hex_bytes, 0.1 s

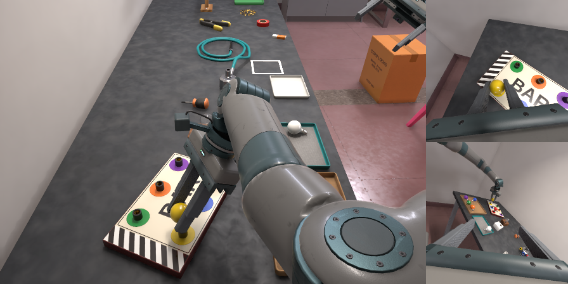R 461 350 928, -77 26 -59, -64 -41 65, 128. L -71 522 415, -46 87 -20, -39 0 92, 39. Camera 603, -1 63 78, 100 1 0

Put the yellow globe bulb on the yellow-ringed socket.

8008007FF8008008000007F27FF818800800800BF0
